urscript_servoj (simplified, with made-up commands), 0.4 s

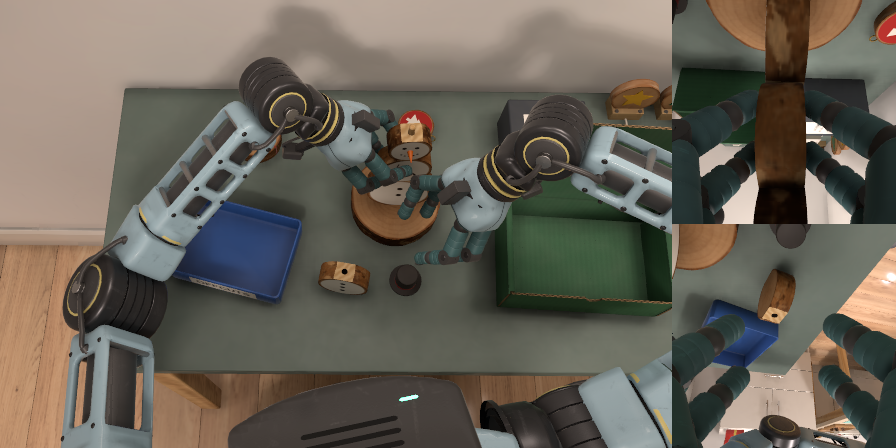R joints -24 112 42 127 -43 70 40, 351 -165 178, -4 49 -87, -100 -8 0, 45, tips 19 -31 131, 19 31 131, -19 31 131, -19 -31 131. L joints 74 2 -55 74 -92 84 54, 469 -152 152, -13 -64 -75, 98 -20 0, 19, tips 19 16 130, 19 -19 131, -19 -18 131, -19 17 131. Torso joints 548. Base. Camera 88 17 975, 35 -9 -93, -21 -98 1
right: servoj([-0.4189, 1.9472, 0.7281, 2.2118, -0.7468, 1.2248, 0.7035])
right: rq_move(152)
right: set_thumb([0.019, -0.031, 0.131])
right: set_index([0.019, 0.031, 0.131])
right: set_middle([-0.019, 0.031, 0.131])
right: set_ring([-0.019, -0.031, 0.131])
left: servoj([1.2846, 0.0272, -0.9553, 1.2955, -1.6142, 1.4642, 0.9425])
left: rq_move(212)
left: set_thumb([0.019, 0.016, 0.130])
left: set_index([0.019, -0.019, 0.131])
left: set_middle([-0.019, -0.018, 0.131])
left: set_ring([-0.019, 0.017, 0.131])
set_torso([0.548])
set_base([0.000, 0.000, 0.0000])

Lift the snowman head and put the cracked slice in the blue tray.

right: servoj([-0.3387, 2.0457, 0.7656, 1.9135, -0.6499, 1.3838, 0.7718])
right: rq_move(151)
right: set_middle([-0.019, 0.030, 0.131])
right: set_ring([-0.019, -0.030, 0.131])
left: servoj([1.2851, 0.0284, -0.9544, 1.2955, -1.6134, 1.4648, 0.9419])
left: rq_move(245)
left: set_thumb([0.019, -0.010, 0.118])
left: set_index([0.019, 0.023, 0.104])
left: set_middle([-0.019, 0.023, 0.103])
left: set_ring([-0.019, -0.022, 0.104])
set_base([0.000, 0.000, -0.0001])
